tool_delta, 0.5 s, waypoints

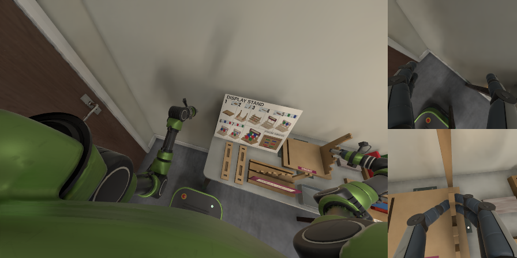R 800 692 272, 25 76 60, 94 -4 -34, 4, tips 0 -11 145, 12 10 146, -12 10 146. L -51 698 542, -17 82 54, 95 0 30, 126, tips 0 75 145, 12 -74 147, -12 -74 147. Base. Camera 808, 0 86 52, 100 0 0

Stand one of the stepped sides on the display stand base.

R491499509500500500496t500513494i500488495m500488495 L500500500500500500500 B500500500
